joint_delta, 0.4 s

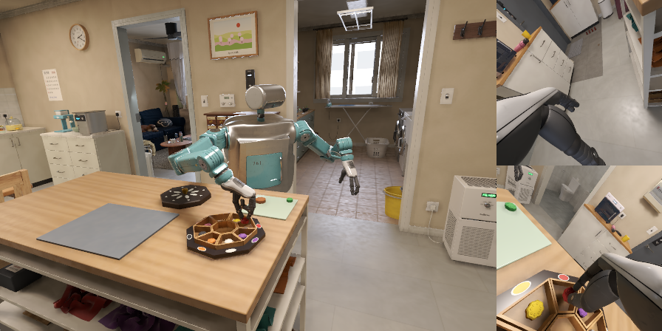R joints 93 42 -63 69 94 -74 -32, 651 -248 919, -1 0 -100, 57 82 -1, 2, tips 15 35 124, 16 59 125, 7 44 63. L joints -19 47 39 144 57 -92 20, 333 387 815, -19 0 -98, -98 0 19, 96, tips 15 12 123, 21 -106 124, 4 -106 125. Torso joints 188. Base. Camera 1461 -458 1337, -92 26 -28, 28 96 -4

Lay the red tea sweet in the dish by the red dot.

R498501499503497504501498t501509497i502491497m500500500 B500500500
